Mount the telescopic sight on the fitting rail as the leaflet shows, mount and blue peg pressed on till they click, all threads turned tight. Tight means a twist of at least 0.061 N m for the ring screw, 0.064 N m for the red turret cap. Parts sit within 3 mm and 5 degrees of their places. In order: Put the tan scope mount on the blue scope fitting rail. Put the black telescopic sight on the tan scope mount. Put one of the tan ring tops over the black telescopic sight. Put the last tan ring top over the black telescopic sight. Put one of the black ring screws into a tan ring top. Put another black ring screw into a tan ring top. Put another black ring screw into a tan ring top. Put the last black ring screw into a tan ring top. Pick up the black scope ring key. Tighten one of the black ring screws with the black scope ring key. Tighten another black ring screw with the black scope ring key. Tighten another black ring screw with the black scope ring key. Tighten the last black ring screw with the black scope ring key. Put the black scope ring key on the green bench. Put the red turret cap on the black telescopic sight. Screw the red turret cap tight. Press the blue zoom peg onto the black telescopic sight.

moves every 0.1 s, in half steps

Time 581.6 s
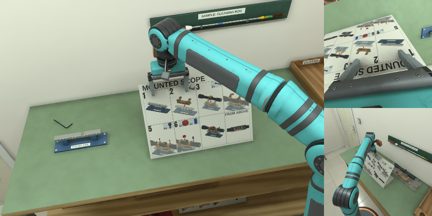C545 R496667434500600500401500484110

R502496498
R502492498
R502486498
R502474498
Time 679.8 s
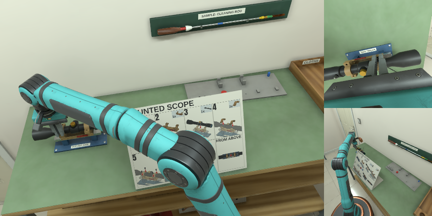C545 R389699414500600500401500483007

hold
hold
R502498500500500500510
hold
hold
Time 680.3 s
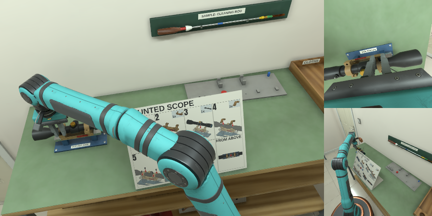C545 R389699415500600500401500483017

hold
R503496496
hold
hold
hold
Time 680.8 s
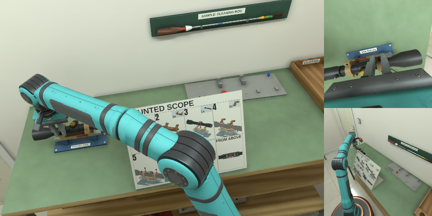C545 R389699415500600500401500483017

E500502
E499518
E497547
E495581
E493608
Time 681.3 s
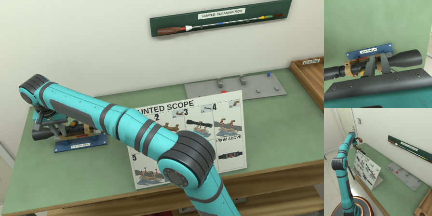C545 R389699415500600500401500483017

E493618
E493610
E495584
hold
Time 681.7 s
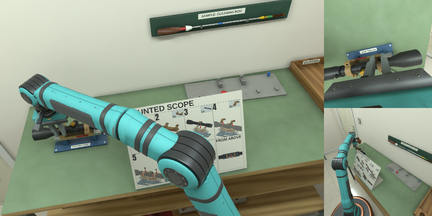C545 R389699415500600500401500483017

hold
hold
hold
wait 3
R502496500
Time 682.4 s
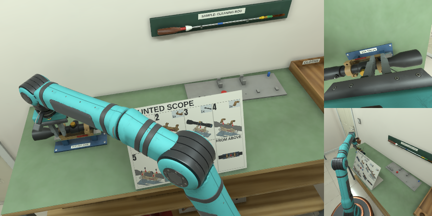C545 R389699415500600500401500483017

R502496502500500500497
hold
R502496500502500500497
hold
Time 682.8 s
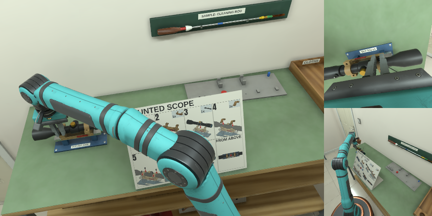C545 R389699415501600500401501483011

R502496498500500500497
hold
hold
hold
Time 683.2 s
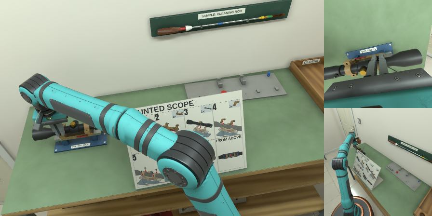C545 R389699415501600500401501483007

R502496498510500502500
R501496496520500503500
R501496496526500504500
R501496496530500505500
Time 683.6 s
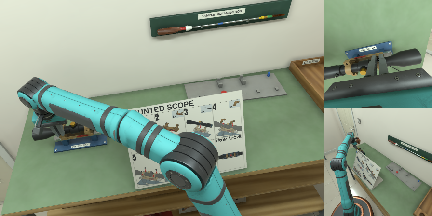C545 R389699415499600509401501484007

R501496496530500505500
R503496494530500505500
R503496496530500505500
R501498496530500505500
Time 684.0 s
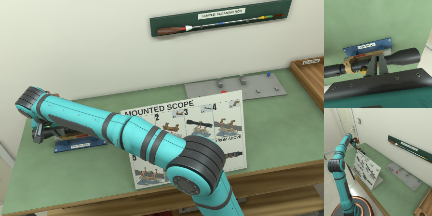C545 R388699415497597523401501484007

hold
hold
hold
hold
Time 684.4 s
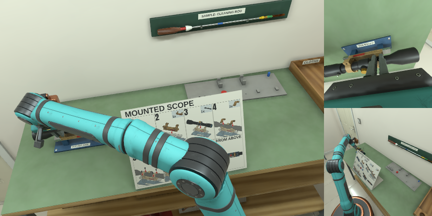C545 R388699415496595532401501484007

hold
R502496498494500499500
R502496498488500498500
R502496498480500497500
R502496500478500498500
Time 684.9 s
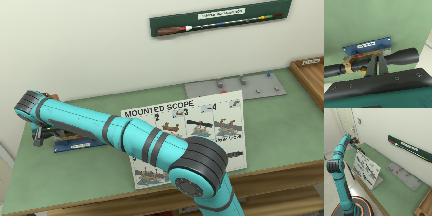C545 R388699414497596527401501484007

R502496500476500498500
R502496500478500496500
R502494498484500497500
hold
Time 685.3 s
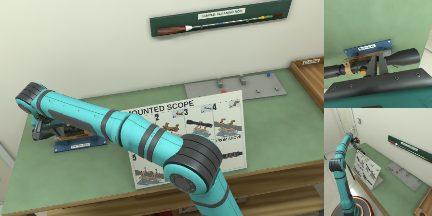C545 R388699415498599515401501484007

R502496498
hold
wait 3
R502498498
R502500498
